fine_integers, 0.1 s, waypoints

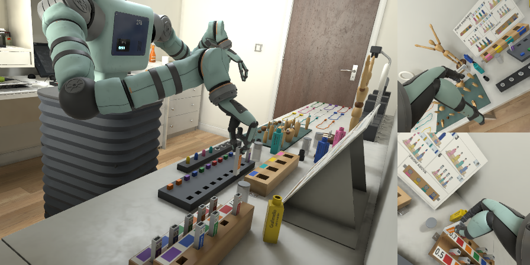R 569 -228 169, 0 -1 -100, 98 -19 1, 0, tips 13 30 104, 13 47 105, 5 38 53. L 359 331 266, 0 0 -100, -100 0 0, 81, tips 13 10 103, 18 -89 104, 3 -90 105. Base. Camera 722 -863 396, -36 89 -29, 91 40 10
56918,-22813,16874,24182,19852,-66,30,1273,2968,10398,1347,4736,10486,549,3780,5277,35908,33105,26629,22200,-22203,43,8060,1276,1040,10329,1782,-8907,10425,340,-8958,10524,0,0,0

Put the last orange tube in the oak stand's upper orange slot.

58291,-30490,18430,24136,20145,-26,34,1365,3972,10041,1525,3807,10133,547,3778,5261,35908,33181,26594,22205,-22201,29,8060,1269,1030,10332,1784,-8902,10426,340,-8951,10525,75,-28,-7
